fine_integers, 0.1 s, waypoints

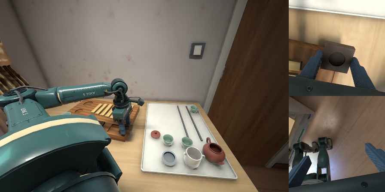R 336 -344 1115, 0 0 -100, 0 -100 0, 110. L 273 425 882, 0 -10 -100, -79 -61 6, 55. Base. Head 50 29. Camera 88 69 1270, 57 67 -48, 76 -65 0
33566,-34382,111545,-31410,8,-14,11000,27350,42547,88217,27403,-13496,650,5530,0,0,0,8643,5005

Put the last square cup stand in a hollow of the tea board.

33571,-34403,111483,-31414,13,-4,11000,24962,48482,88031,27532,-13509,507,4528,-8,-1,-2,8659,5004
